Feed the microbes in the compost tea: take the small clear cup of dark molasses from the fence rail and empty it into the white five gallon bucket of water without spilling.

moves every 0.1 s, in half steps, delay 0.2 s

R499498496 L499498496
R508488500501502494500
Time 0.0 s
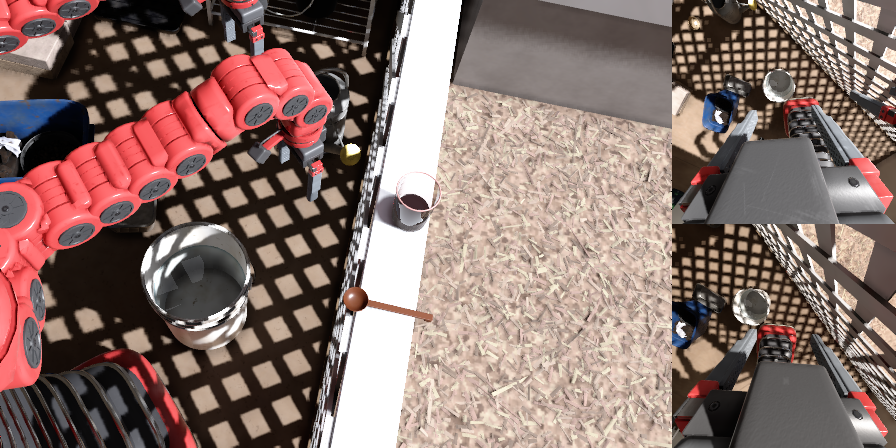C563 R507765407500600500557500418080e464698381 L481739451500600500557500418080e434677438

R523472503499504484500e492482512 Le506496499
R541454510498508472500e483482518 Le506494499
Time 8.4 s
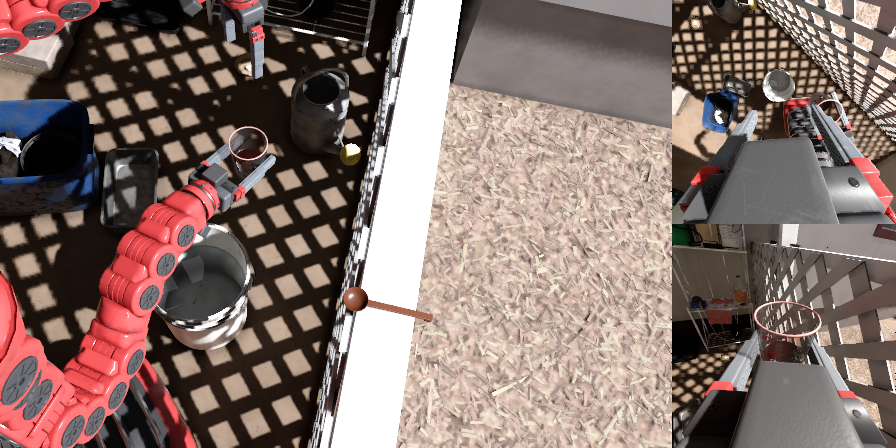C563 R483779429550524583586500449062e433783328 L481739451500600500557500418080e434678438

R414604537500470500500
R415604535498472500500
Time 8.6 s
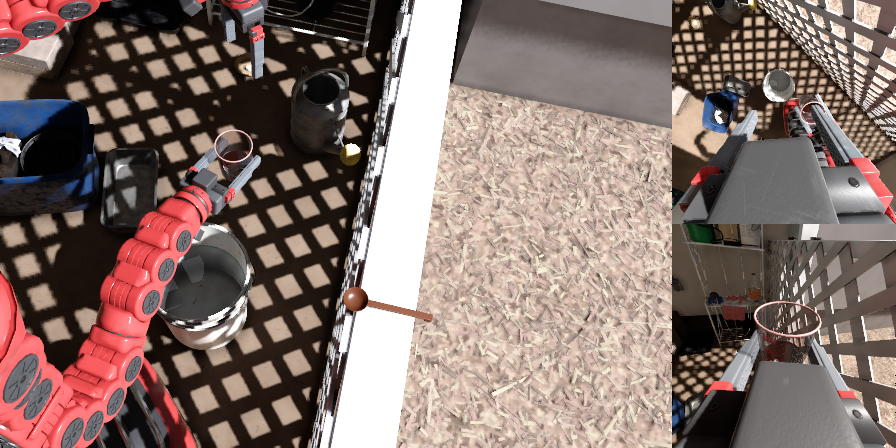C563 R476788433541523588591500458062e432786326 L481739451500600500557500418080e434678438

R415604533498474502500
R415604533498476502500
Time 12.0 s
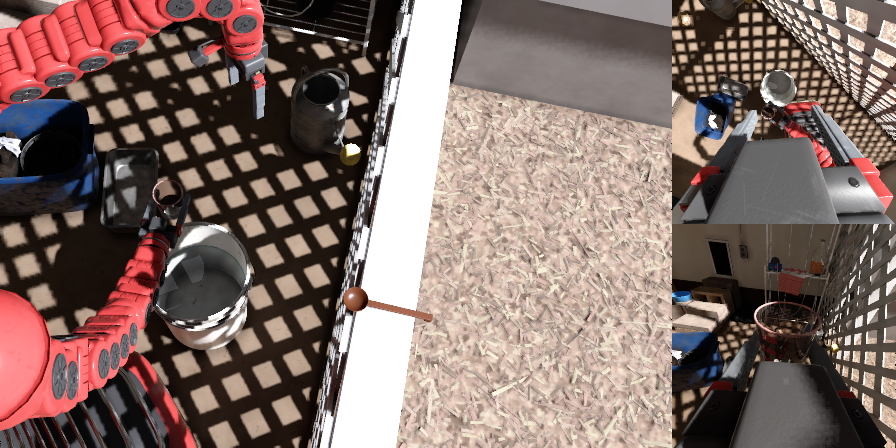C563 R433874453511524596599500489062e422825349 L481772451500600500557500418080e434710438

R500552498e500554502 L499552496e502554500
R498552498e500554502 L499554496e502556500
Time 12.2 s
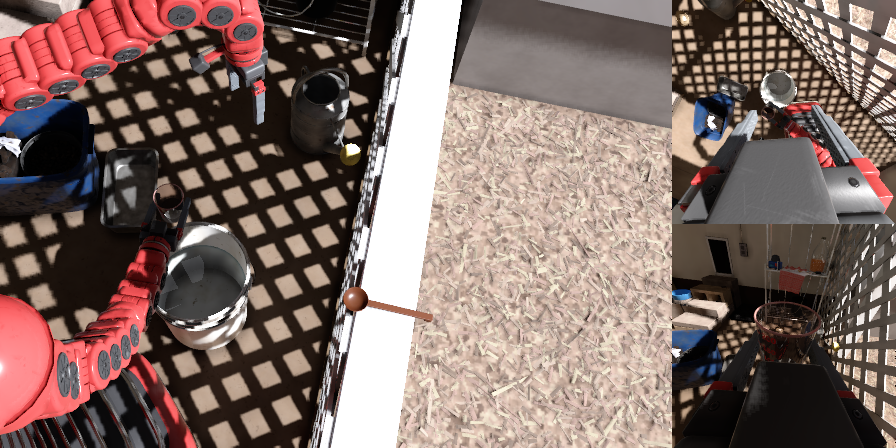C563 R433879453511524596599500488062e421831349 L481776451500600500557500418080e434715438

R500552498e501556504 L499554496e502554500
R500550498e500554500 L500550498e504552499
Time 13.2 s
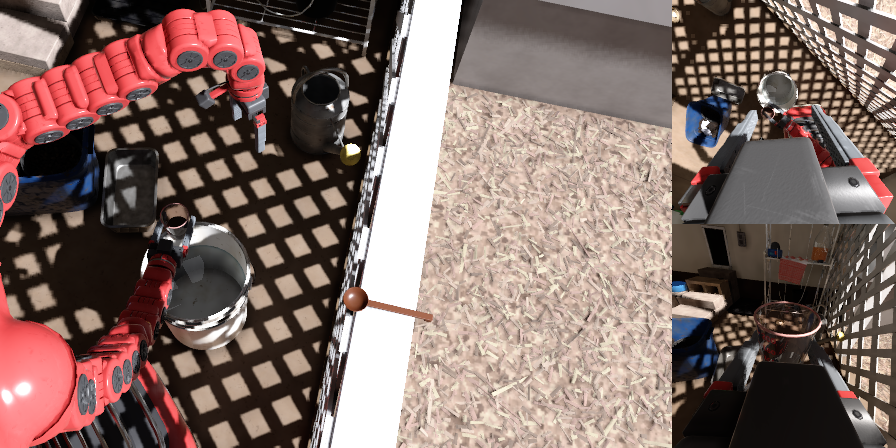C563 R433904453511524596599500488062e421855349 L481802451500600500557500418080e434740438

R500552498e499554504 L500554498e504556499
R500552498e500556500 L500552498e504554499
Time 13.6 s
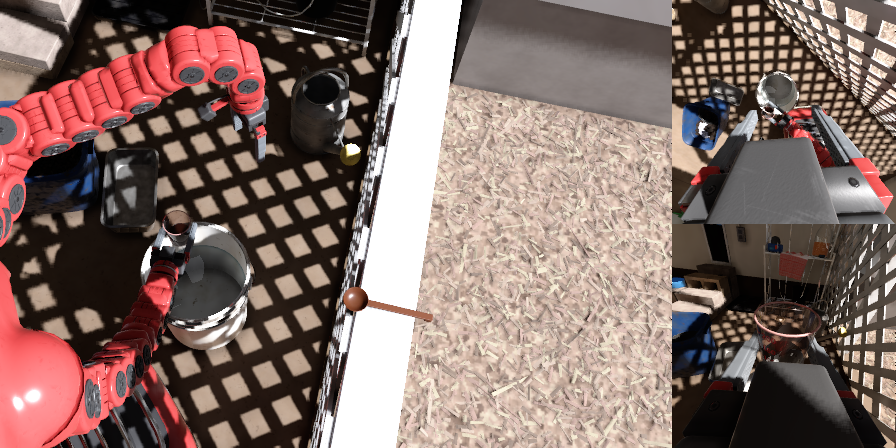C563 R433914453511524596599500489062e421865349 L481811451500600500557500418080e434750438

R500548498e502556500 L499550496e502554500
R500544498e501556496 L499546496e502550500
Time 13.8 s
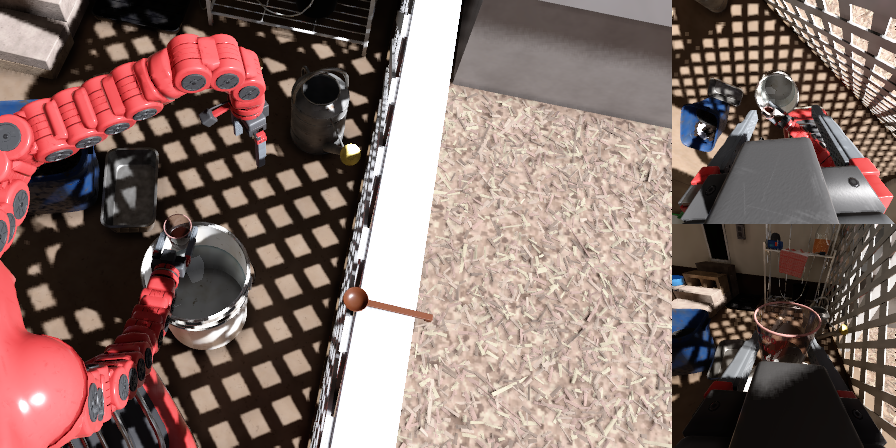C563 R433919453511524596599500488062e421870349 L481816451500600500557500418080e434755438

R500538498e500556490 L500540498e504546499
R498530498 L500532498
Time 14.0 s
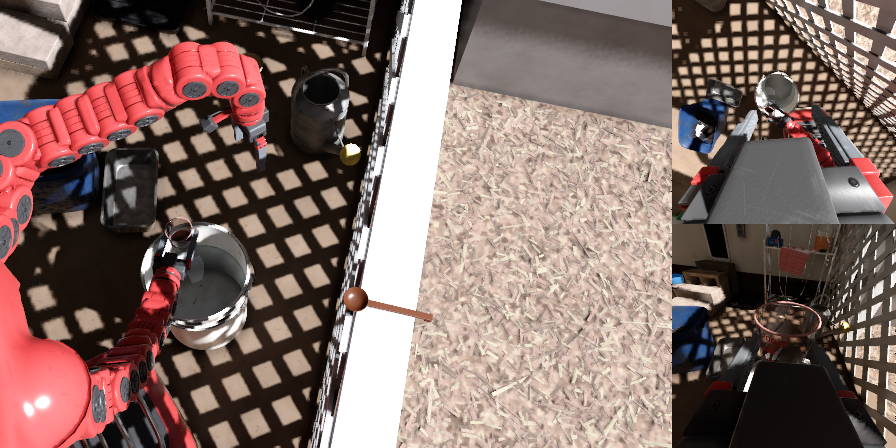C563 R433924453511524596599500489062e422875349 L481821451500600500557500418080e434759438

R498522500e498532498 L499524496e504528499
R500512500 L499514496
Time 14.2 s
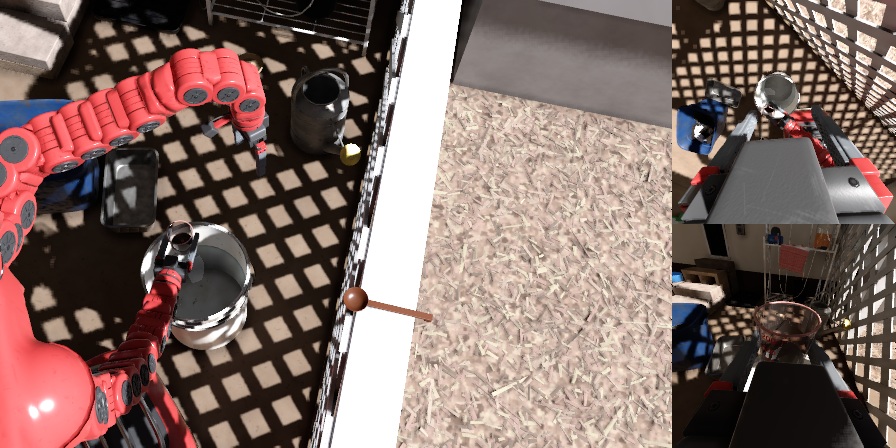C563 R433927453511524596599500489062e422880348 L481825451500600500557500418080e434763438

Re491518498
R502496500e490506500
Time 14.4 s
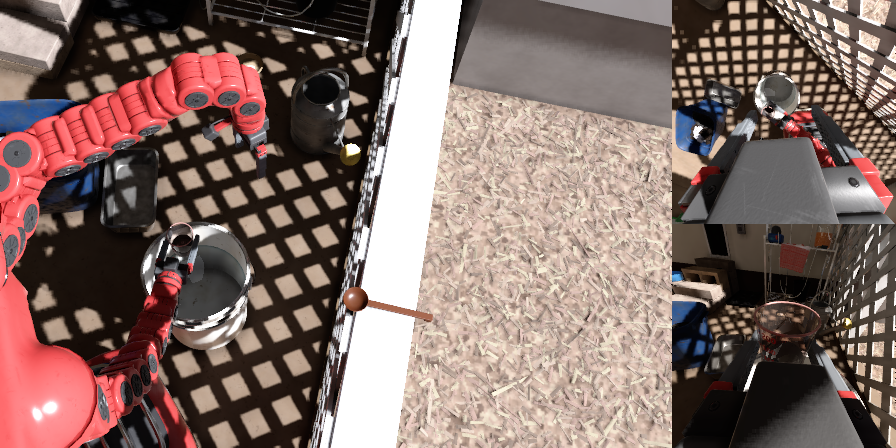C563 R433930453511524596599500489062e422882348 L481827451500600500557500418080e434765438

Re488504503
Re490504500
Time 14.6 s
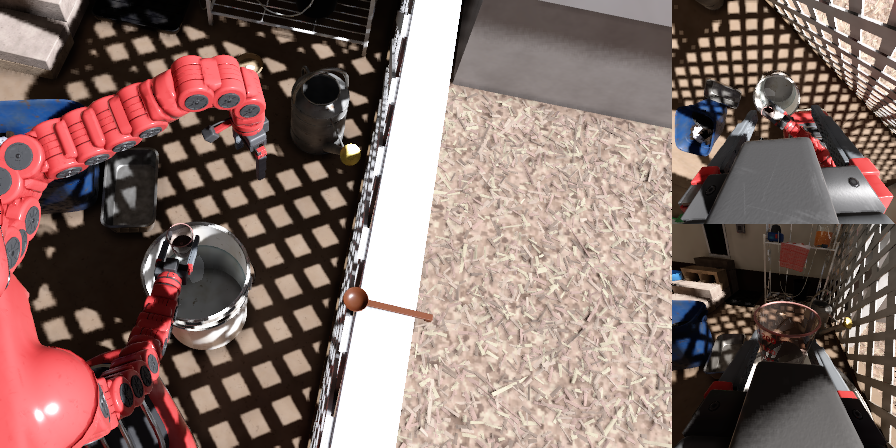C563 R433930453511524596599500488062e422882348 L481827451500600500557500418080e434765438

Re490504500
Re490504500
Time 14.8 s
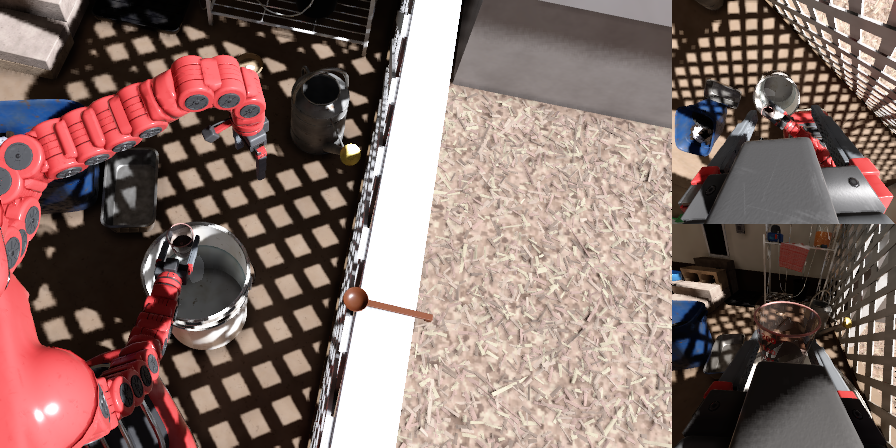C563 R433930453511524596599500488062e422882348 L481827451500600500557500418080e434765438

R500498498 L502502498
hold
R500498498501500504500 L500500498
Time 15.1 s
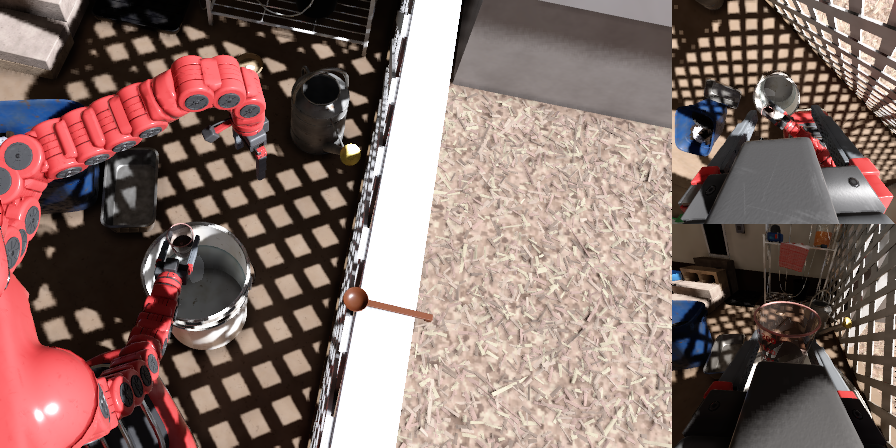C563 R433930453511524596599500488062e422882348 L481828451500600500557500418080e434765438

R498496500503506524500
R498496500506512548500
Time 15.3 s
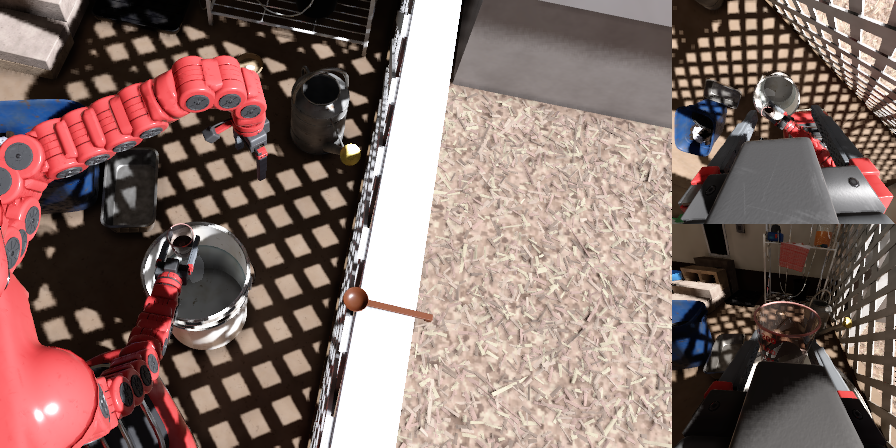C563 R433930453511524596599501488062e422882348 L481828451500600500557500418080e434765438

R500496498508520576500
R500496498510524594500
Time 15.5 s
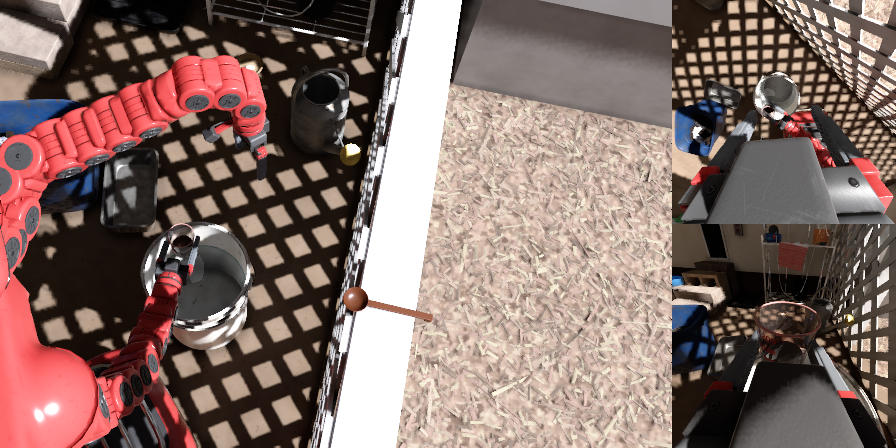C563 R433930453511524596598513485062e422882348 L481828451500600500557500418080e434765438

R500496498511524600500
R500498498513524597500
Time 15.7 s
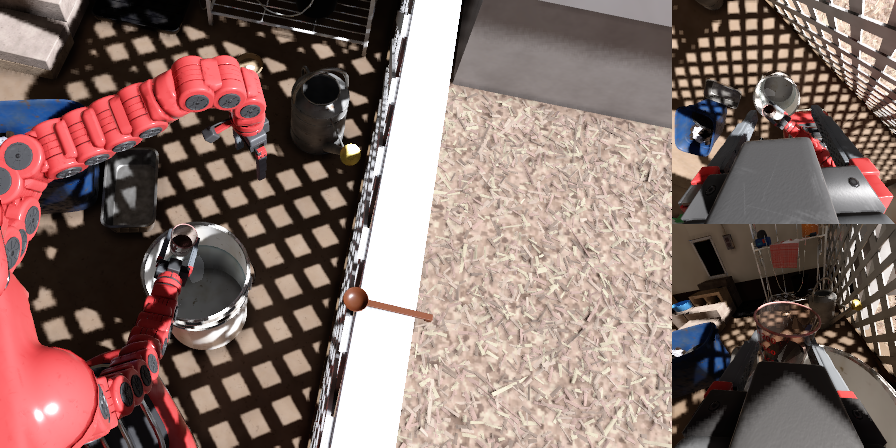C563 R433930453512524596589540479062e422882348 L481828451500600500557500418080e434765438

R499500496511522588500
R498498498509520580500
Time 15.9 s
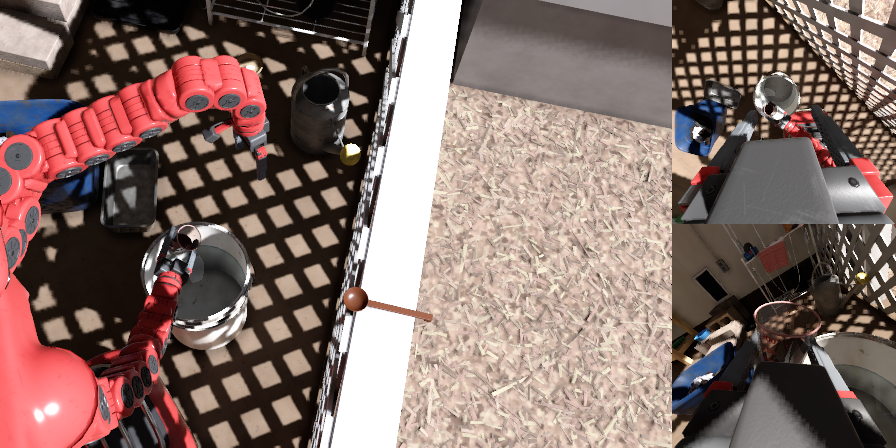C563 R433930453511524596571566475062e422882348 L481828451500600500557500418080e434765438

R498496498507516570500
R500496498508516564500
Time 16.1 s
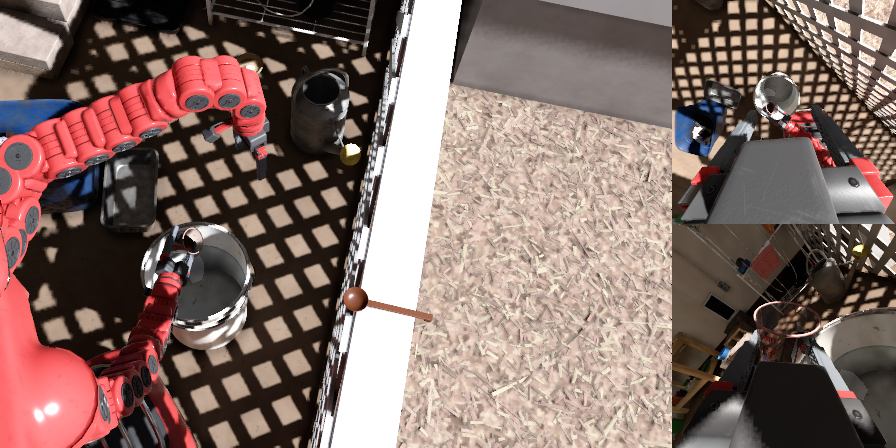C563 R433930453511524596550583473062e422882348 L481828451500600500557500418080e434765438

R502496498506514558500
R500498498506514556500
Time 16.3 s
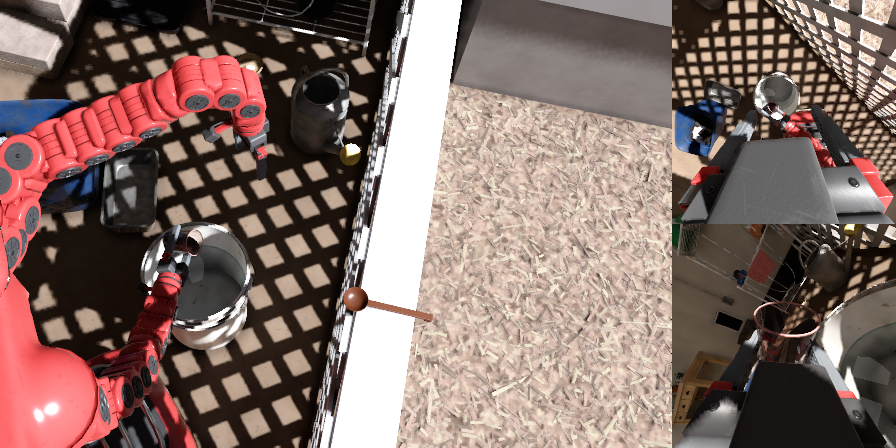C563 R433930453511524596530592473062e422882348 L481828451500600500557500418080e434765438

R500498498506514554500
R500498498507514554500
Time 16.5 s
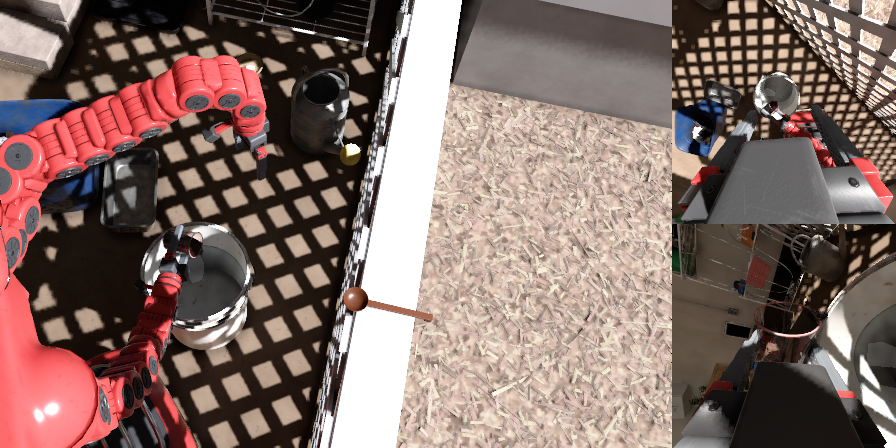C563 R433930453511524596512596474062e422882348 L481828451500600500557500418080e434765438

R500496498508514556500
R500496498506514558500
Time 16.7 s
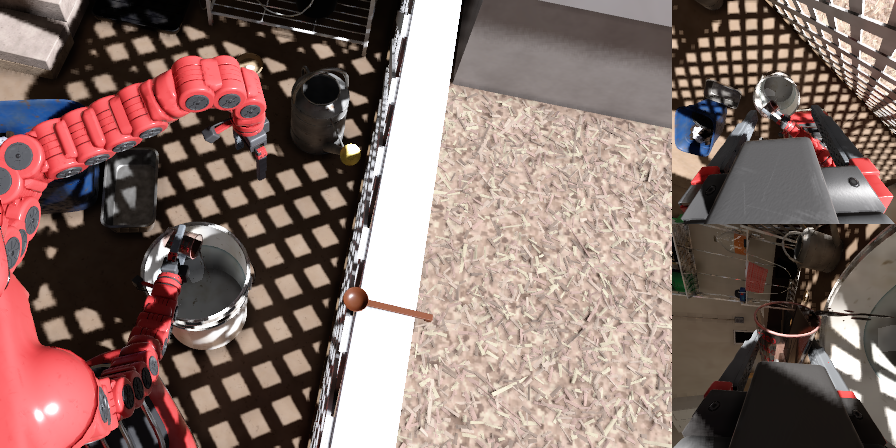C563 R433930453511524596495597476062e422882348 L481828451500600500557500418080e434765438

R500496498507514560500
R502498498507516562500
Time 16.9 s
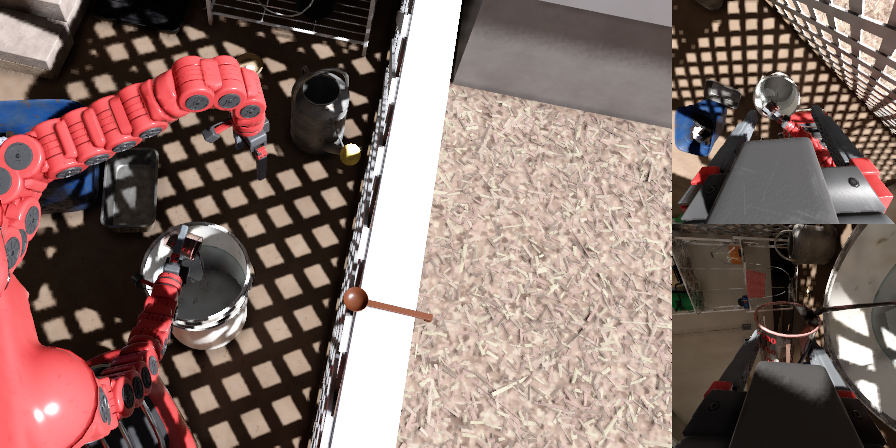C563 R433930453511524596476595479062e422882348 L481828451500600500557500418080e434765438

R500498498508516564500
R500498498508516564500
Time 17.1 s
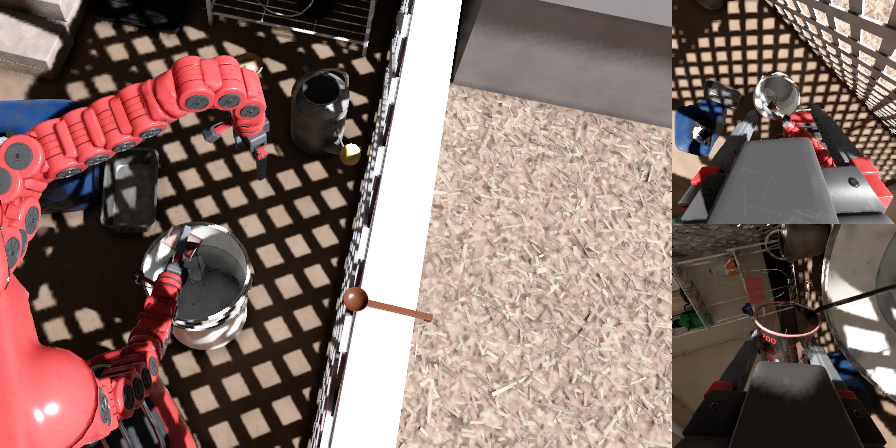C563 R433930453511524596458589483062e422882348 L481828451500600500557500418080e434765438

R500496498507514560500
R500498498505512552500
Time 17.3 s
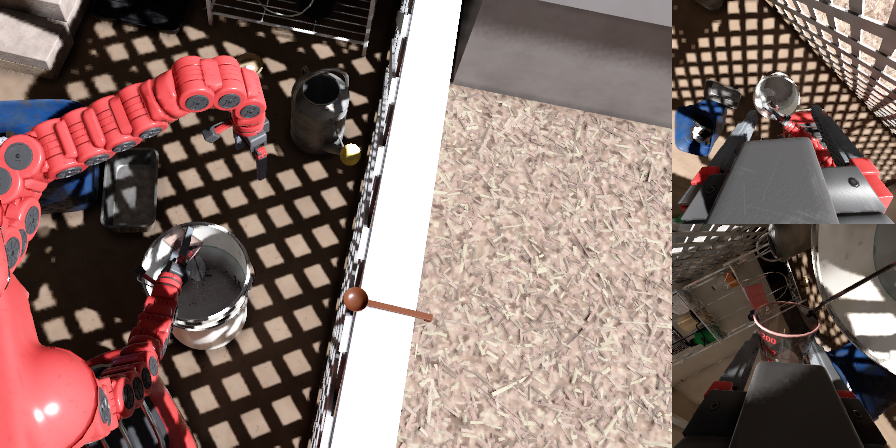C563 R433930453511524596440579487062e422882348 L481828451500600500557500418080e434765438

R500496498503508534500
hold
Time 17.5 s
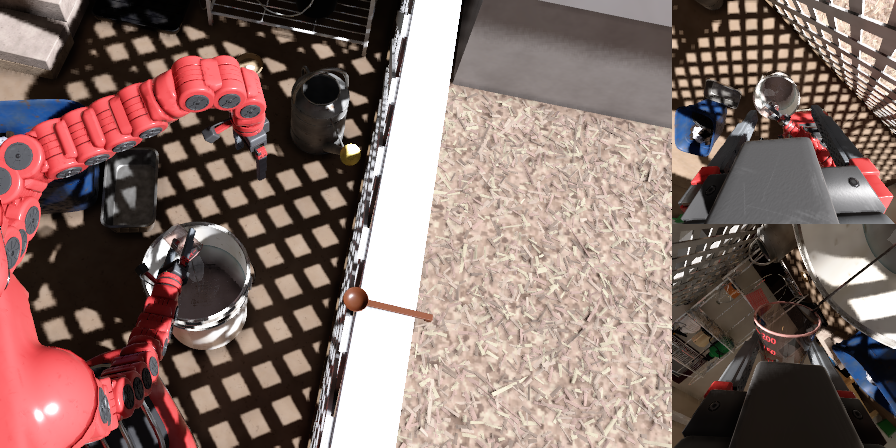C563 R433930453511524596427567491062e422882348 L481828451500600500557500418080e434765438

hold
hold
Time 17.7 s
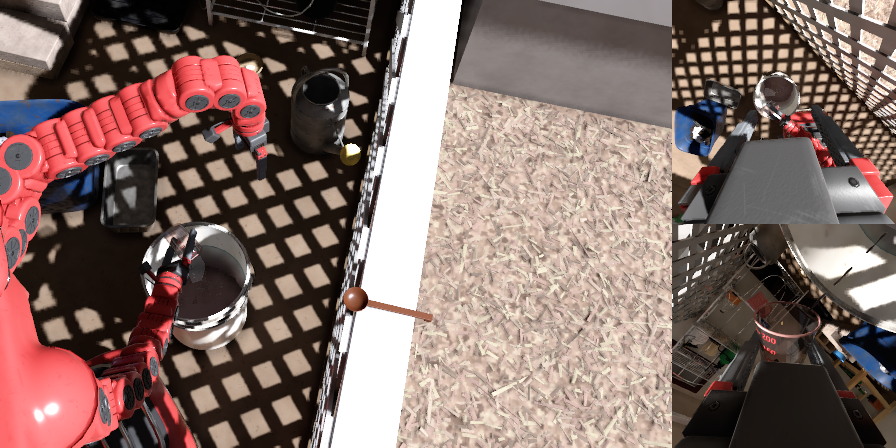C563 R433930453511524596422562493062e423882348 L481828451500600500557500418080e434765438

hold
hold
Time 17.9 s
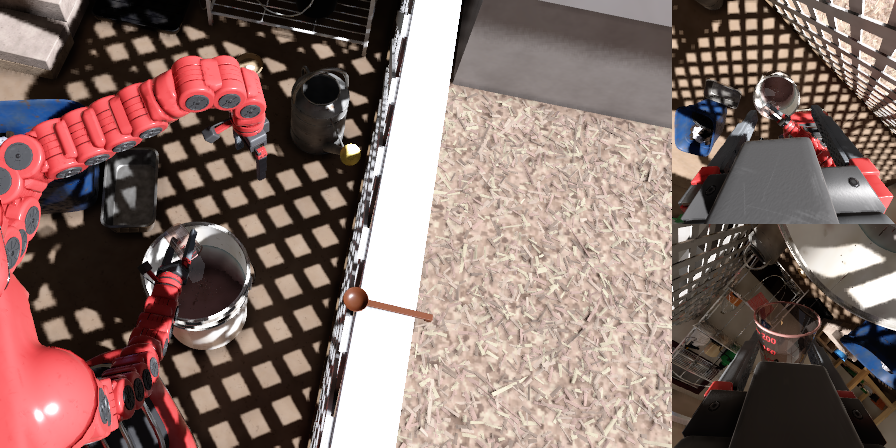C563 R433930453511524596422562493062e423882348 L481828451500600500557500418080e434765438

hold
hold
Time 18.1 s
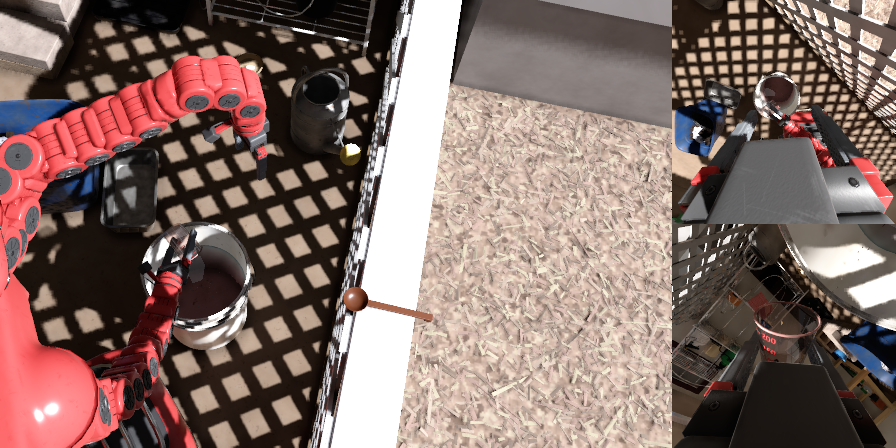C563 R433930453511524596422562493062e423882348 L481828451500600500557500418080e434765438

hold
hold
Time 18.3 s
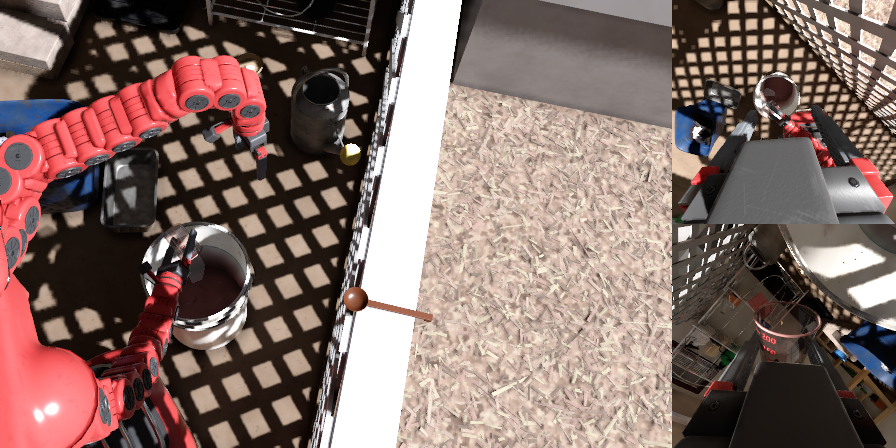C563 R433930453511524596422562493062e423882348 L481828451500600500557500418080e434765438

hold
hold
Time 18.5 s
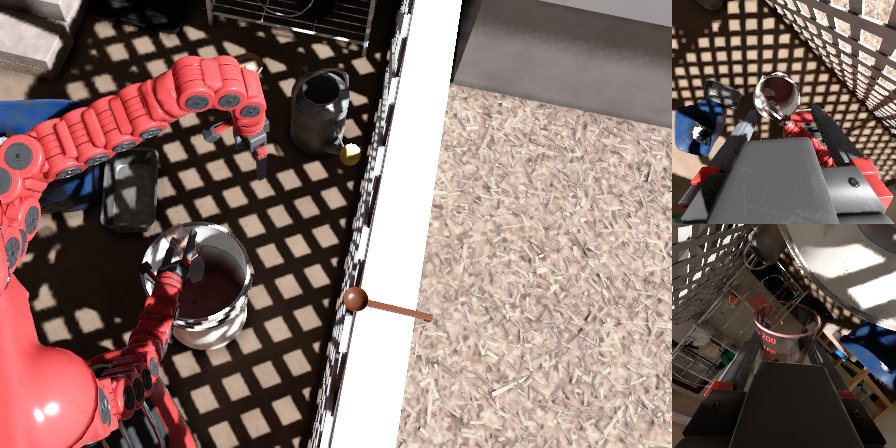C563 R433930453511524596422562493062e423882348 L481828451500600500557500418080e434765438

hold
hold
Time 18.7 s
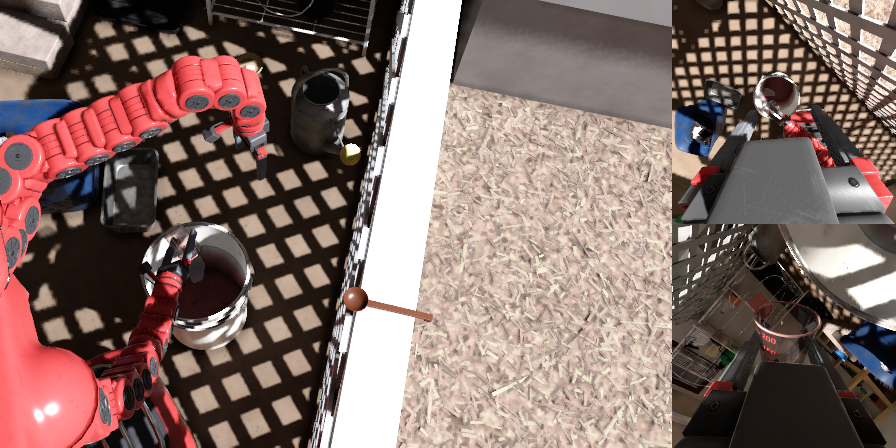C563 R433930453511524596422562493062e423882348 L481828451500600500557500418080e434765438

hold
hold
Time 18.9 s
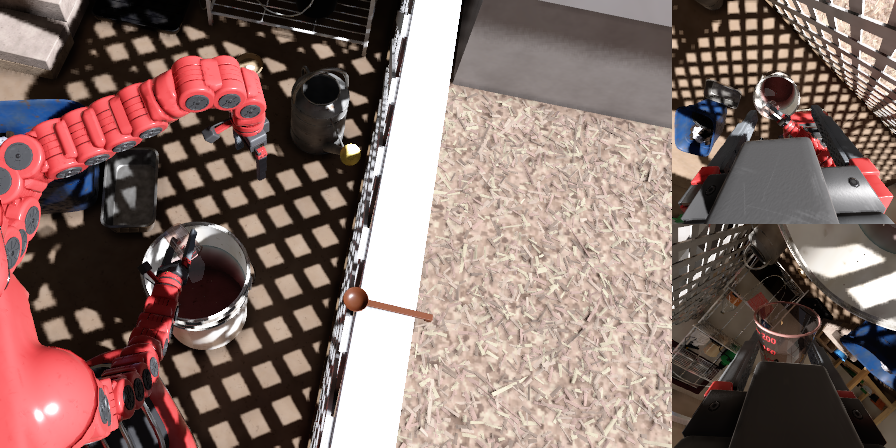C563 R433930453511524596422562493062e423882348 L481828451500600500557500418080e434765438

hold
hold
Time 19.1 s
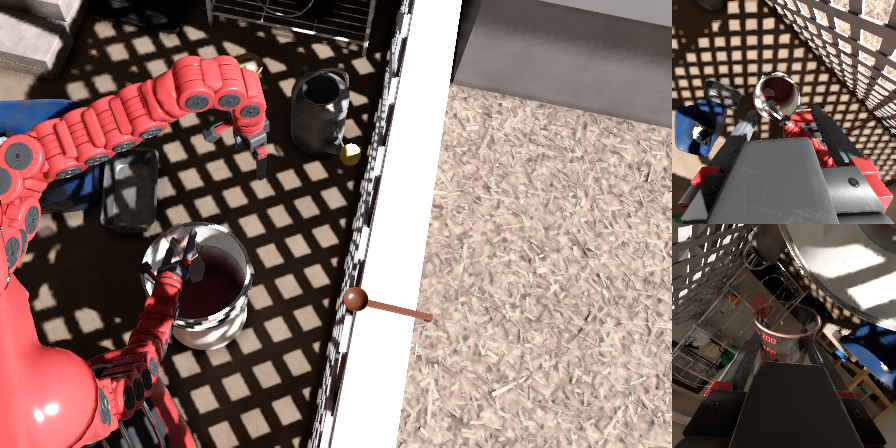C563 R433930453511524596422562493062e423882348 L481828451500600500557500418080e434765438

hold
hold
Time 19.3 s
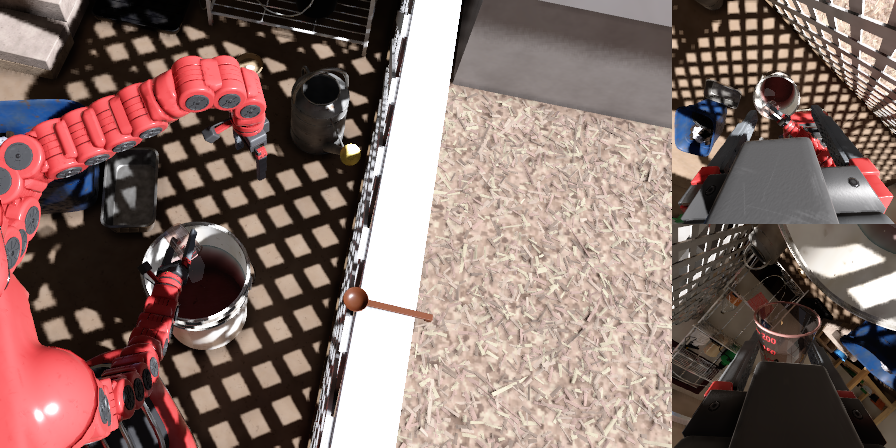C563 R433930453511524596422562493062e423882348 L481828451500600500557500418080e434765438

hold
hold
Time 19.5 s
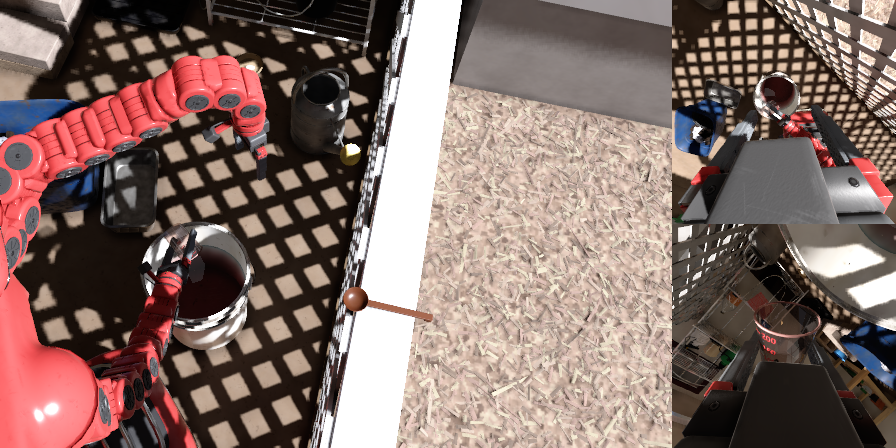C563 R433930453511524596422562493062e423882348 L481828451500600500557500418080e434765438

hold
hold
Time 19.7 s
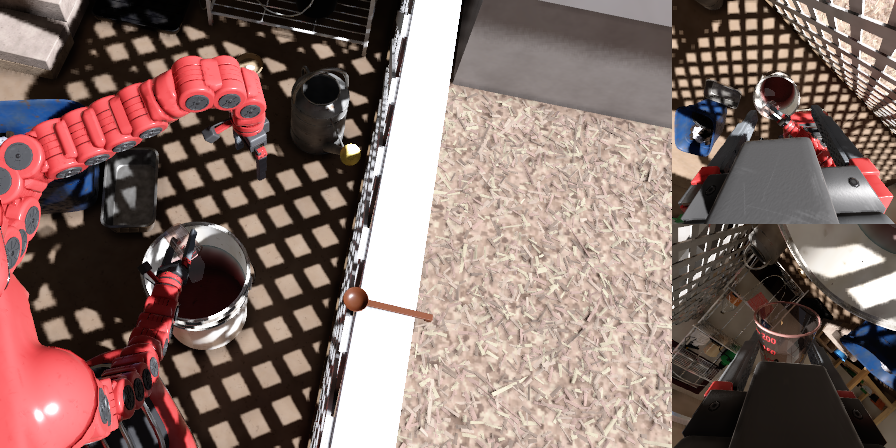C563 R433930453511524596422562493062e423882348 L481828451500600500557500418080e434765438

R500498500498494470500 L496498501
R500498500495486438500 L491498508500498500500
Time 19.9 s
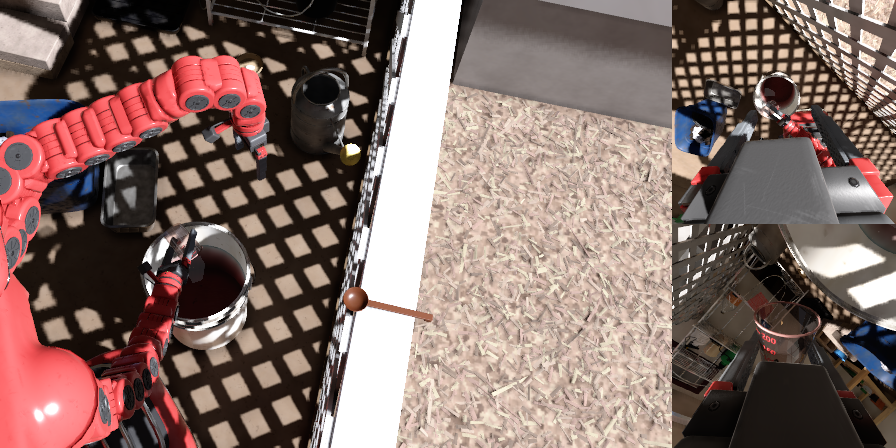C563 R433930453511524596422562493062e423882348 L481828451500600500557500418080e434765438

R500498498490476404500 L485498517500494500500
R500496498488472386500 L479498525500492500500
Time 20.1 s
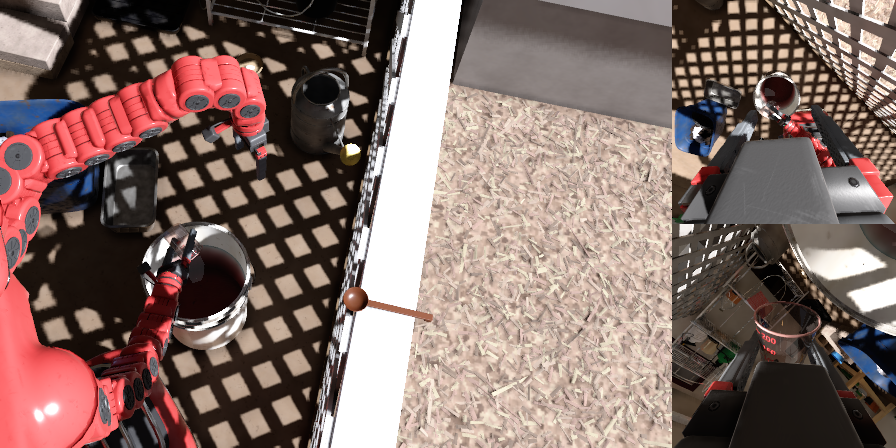C563 R433930453511524596433574489062e422882348 L480828452500600500557500418080e434766438

R502490498486470380500 L473496535502490500500
R504486499486470380500 L466496540502488500500
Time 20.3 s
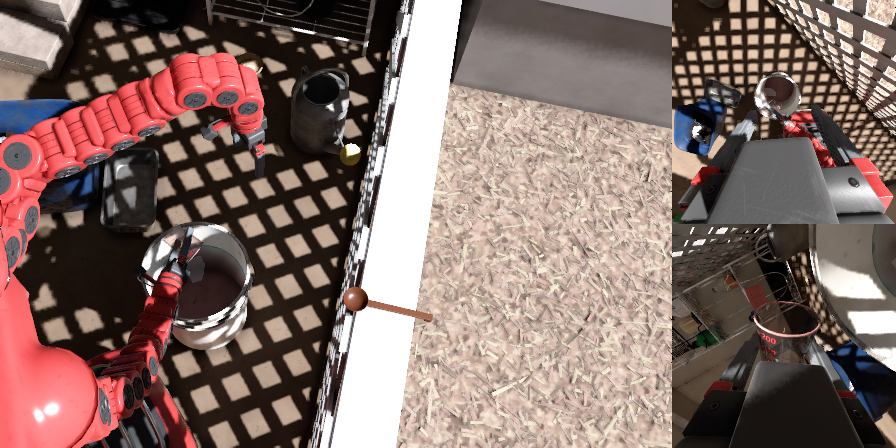C563 R433930453511524596463591482062e422882348 L479828454500600499559500419080e432766440

R508476500488472386500 L461498545500488500500
R515462501489472390500 L457498546500486500500
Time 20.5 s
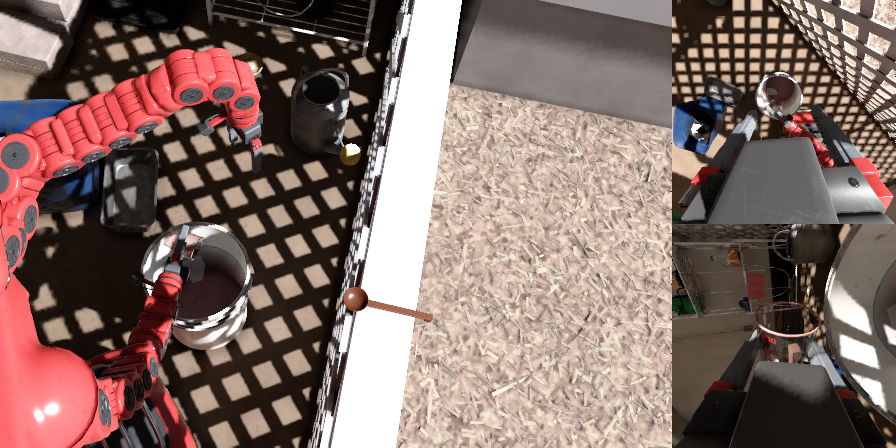C563 R433930453511525596501597475062e423882347 L476828458500600500562500421080e430766442

R523446501489474390500 L453498549500486500500
R530434498487476390500 L453498547500486500500
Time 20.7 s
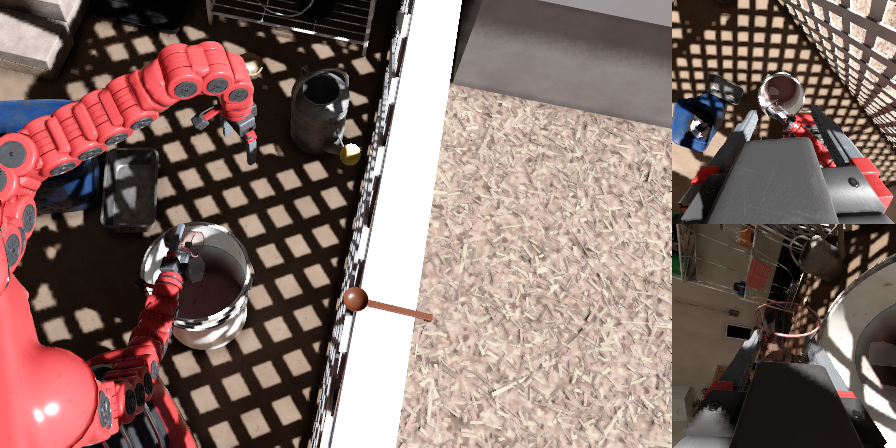C563 R434927453512524596536589473062e423883345 L472828462500600500565500424080e427767444

R536412496486478388500 L454498543500486500500
R549388498487480390500 L457498538500486500500
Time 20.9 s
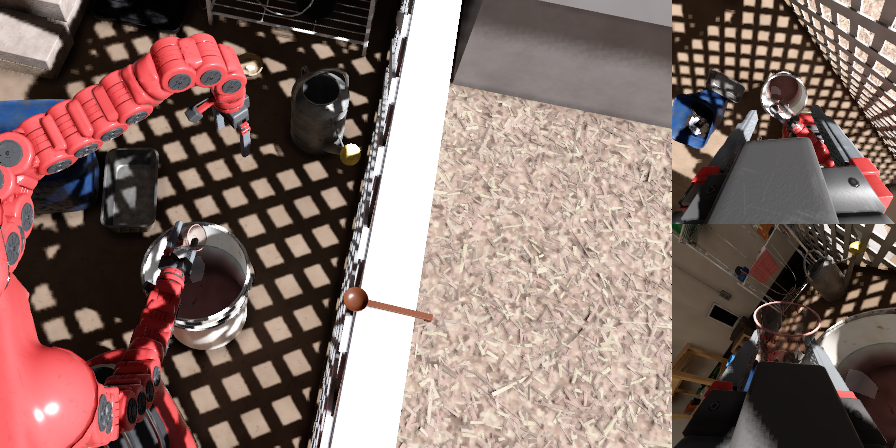C563 R437922453513525596565571473062e424883343 L468828467500600500568500427080e424767447

R560368495484486399500 L461496535500488500500
R566356492485492413500e487468495 L466496530502490500500
